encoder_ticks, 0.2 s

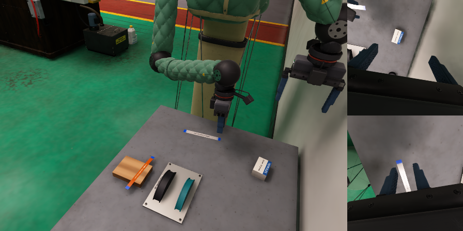R joints 17 0 -51 103 12 -104 139, 561 191 871, 12 11 -99, 99 8 13, 34. L joints 119 -24 142 124 86 44 94, 599 395 1077, 0 0 -100, 0 100 0, 110. Torso joints 877. Camera 1231 273 1424, -73 -30 -62, -41 91 5
2240,2050,1473,3223,2184,868,3634,34,3402,1780,3660,3454,3024,2549,3118,110,877

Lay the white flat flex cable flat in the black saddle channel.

2256,2023,1457,3166,2194,817,3631,34,3402,1780,3660,3455,3024,2549,3118,110,877
